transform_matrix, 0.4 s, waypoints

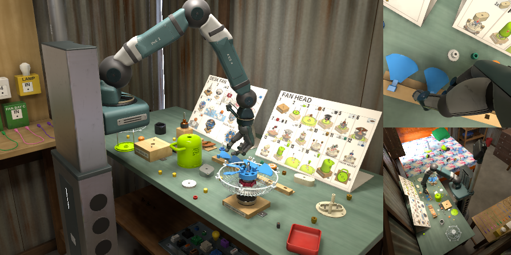R 430 -227 54, -57 20 -80, 75 -26 -60, 0, tips 57 35 119, 20 41 115, 5 40 64. Base. Camera -470 -1103 615, 58 74 -33, 79 -62 0
matrix: 0.332 0.753 -0.568 0.430 0.943 -0.265 0.200 -0.227 0.000 -0.603 -0.798 0.054; gripper: 0.000; thumb: 0.057 0.035 0.119; index: 0.020 0.041 0.115; middle: 0.005 0.040 0.064
base: 0.000 0.000 0.000

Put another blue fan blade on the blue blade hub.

matrix: 0.332 0.753 -0.569 0.429 0.943 -0.265 0.200 -0.228 0.000 -0.603 -0.798 0.028; thumb: 0.057 0.035 0.118; index: 0.020 0.041 0.116; middle: 0.006 0.040 0.064
base: 0.000 0.000 0.001
